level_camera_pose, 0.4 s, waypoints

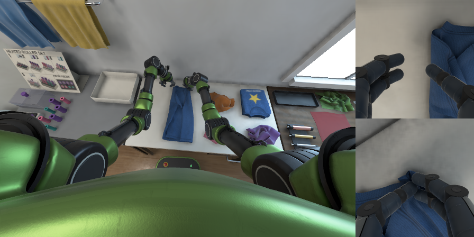R 86 794 628, 2 95 31, 89 12 -44, 0, tips 0 -5 145, 12 5 148, -12 5 145. L -77 729 604, 1 98 22, 97 4 -25, 29, tips 0 23 145, 12 -22 147, -12 -22 146. Base. Head 3 66. Camera 1600, 0 91 40, 100 0 0
R521698407502595531589512456000t500500500i500500500m500500500 L481682401501598522597504475029t500500500i500500500m500500500 B500500500 E500500

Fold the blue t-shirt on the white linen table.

Rt500524486i500477488m500484492 L489688406501597523597505477029m500499500
